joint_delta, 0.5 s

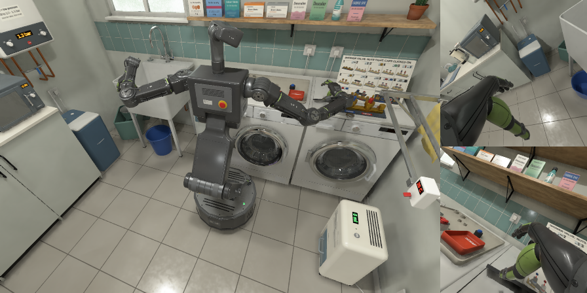R joints 15 56 17 54 126 -66 -76, 505 -564 955, 62 40 -67, 64 22 73, 81, tips 15 -1 125, 23 92 126, 6 97 125, -10 40 66, -21 40 59. L joints 101 134 -83 111 52 -98 72, 75 697 1018, 0 -1 -100, 24 -97 1, 96, tips 15 12 123, 21 -106 124, 4 -106 125, -13 -107 122, -28 -104 102. Torso joints 408. Base. Camera -944 -394 1700, 67 29 -68, 35 -94 -5

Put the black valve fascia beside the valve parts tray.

R509455497455487489438458t500522500i501478500m500477500r500500500l500500499 B500500500
